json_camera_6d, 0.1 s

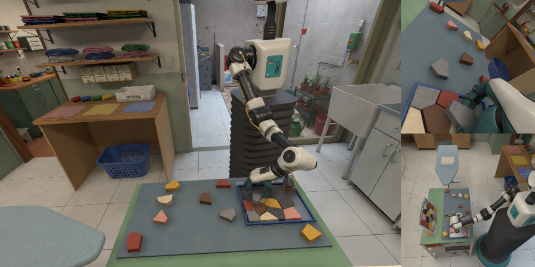R 233 248 753, 5 86 50, -94 -13 32, 34, tips 15 22 124, 24 70 125, 7 72 125, -10 42 56, -22 42 51. Base. Camera 674, -6 -87 -49
{"arm": {"position": [0.233, 0.248, 0.753], "rotation": [-0.346, 0.486, -0.802, -0.937, -0.134, 0.324], "gripper": 0.034, "thumb": [0.015, 0.022, 0.124], "index": [0.024, 0.070, 0.125], "middle": [0.007, 0.072, 0.125], "ring": [-0.010, 0.042, 0.056], "little": [-0.022, 0.042, 0.051]}, "base": [0.000, 0.000, 0.000]}

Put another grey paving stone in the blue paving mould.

{"arm": {"position": [0.232, 0.248, 0.752], "rotation": [-0.347, 0.486, -0.802, -0.936, -0.133, 0.324], "gripper": 0.019, "thumb": [0.015, 0.033, 0.122], "index": [0.023, 0.065, 0.124], "middle": [0.006, 0.064, 0.123], "ring": [-0.011, 0.042, 0.057], "little": [-0.022, 0.042, 0.051]}, "base": [-0.018, 0.040, -0.032]}
